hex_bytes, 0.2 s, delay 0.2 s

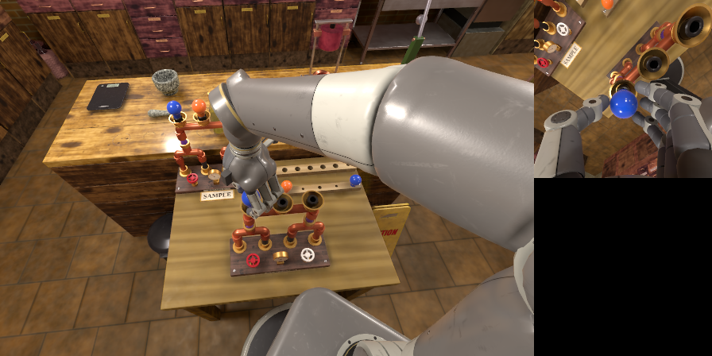R -41 527 313, 0 100 0, 73 0 -68, 52, tips 0 -35 176, 30 28 177, 0 40 179, -30 29 177. Base. Head 32 55. Camera 922, 0 82 57, 100 0 0

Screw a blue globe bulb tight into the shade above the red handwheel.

8037FD8007FD7FF340A4680080080080080080080080080080080F809800800800800800
